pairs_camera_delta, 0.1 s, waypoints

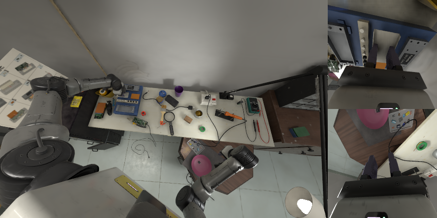R 354 275 641, 0 38 93, -61 -73 30, 30. L -340 -124 896, 0 38 93, 11 -92 38, 25. Base. Head 32 68. Camera 867, 0 -38 -93

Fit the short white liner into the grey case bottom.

R: position x=+1 y=+0 z=+0 rotation rx=+0.4 ry=+0.3 rz=-0.1 | L: position x=+9 y=+32 z=-13 rotation rx=+0.1 ry=+0.3 rz=+0.0 grip=+3 | base forward=+0 left=+0 turn_left=+0.0 | head pan=-0.2 tilt=+0.0
